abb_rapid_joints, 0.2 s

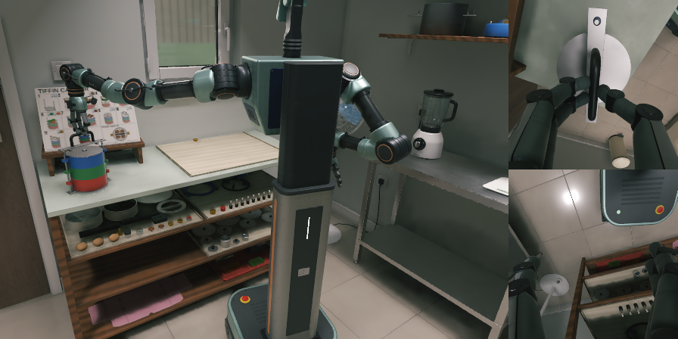R joints -50 17 139 11 -87 -77, 161 -266 795, 0 0 -100, 0 100 0, 126, tips 0 -75 146, 12 74 147, -12 74 147. L joints 60 57 34 25 -105 -11, 444 741 1046, -1 0 -100, -82 -57 1, 6, tips 0 12 145, 12 -10 146, -12 -11 147. Torso joints 742. Base. Camera -1094 551 1465, 87 -32 -38, -34 -94 3
T_ROB_R: MoveAbsJ [-50.2,17.2,138.8,10.9,-87.4,-77.2], vmax, fine, tool0;
T_ROB_R: g_MoveTo 126.1;
T_ROB_R: Set_thumb [0.0,-74.9,145.6];
T_ROB_R: Set_index [11.5,73.7,146.7];
T_ROB_R: Set_middle [-11.5,73.7,146.7];
T_ROB_L: MoveAbsJ [59.7,56.6,34.0,25.1,-105.0,-11.5], vmax, fine, tool0;
T_ROB_L: g_MoveTo 5.6;
T_ROB_L: Set_thumb [0.0,12.2,144.9];
T_ROB_L: Set_index [11.5,-10.4,146.4];
T_ROB_L: Set_middle [-11.5,-10.6,146.8];
Set_torso [742.1];
Set_base [0.0,0.0,0.0];

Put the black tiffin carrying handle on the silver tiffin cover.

T_ROB_R: Set_index [11.5,73.6,146.8];
T_ROB_R: Set_middle [-11.5,73.6,146.8];
T_ROB_L: MoveAbsJ [59.5,56.7,34.3,25.3,-105.0,-11.3], vmax, fine, tool0;
T_ROB_L: g_MoveTo 0.0;
T_ROB_L: Set_thumb [0.0,-11.9,131.9];
T_ROB_L: Set_index [11.5,10.4,135.6];
T_ROB_L: Set_middle [-11.5,11.3,135.9];
